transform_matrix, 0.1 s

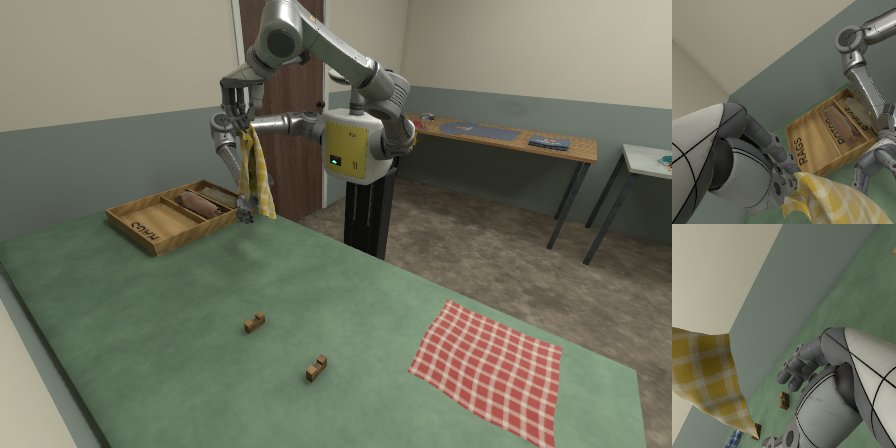R 649 48 975, 23 97 4, 96 -22 -16, 58, tips 13 14 134, 25 88 135, 7 88 135, -12 89 131. L 724 122 1255, 2 -16 -99, -10 98 -17, 0, tips 19 -51 131, 26 -61 137, 6 -49 132, -12 -51 132. Base. Camera 1189 745 1410, -70 -51 -50, -61 79 3
right matrix: 0.149 0.961 0.234 0.649 -0.079 -0.224 0.971 0.048 0.986 -0.163 0.042 0.975; gripper: 0.058; thumb: 0.013 0.014 0.134; index: 0.025 0.088 0.135; middle: 0.007 0.088 0.135; ring: -0.012 0.089 0.131
left matrix: -0.994 -0.104 0.016 0.724 -0.105 0.981 -0.165 0.122 0.001 -0.166 -0.986 1.255; gripper: 0.000; thumb: 0.019 -0.051 0.131; index: 0.026 -0.061 0.137; middle: 0.006 -0.049 0.132; ring: -0.012 -0.051 0.132
base: 0.000 0.000 0.000

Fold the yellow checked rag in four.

right matrix: 0.166 0.947 0.275 0.644 -0.180 -0.246 0.953 0.062 0.970 -0.208 0.130 0.970; gripper: 0.059
left matrix: -0.995 -0.103 0.016 0.723 -0.105 0.981 -0.164 0.121 0.001 -0.165 -0.986 1.255; thumb: 0.021 -0.071 0.120; index: 0.021 -0.040 0.128; middle: 0.006 -0.048 0.131
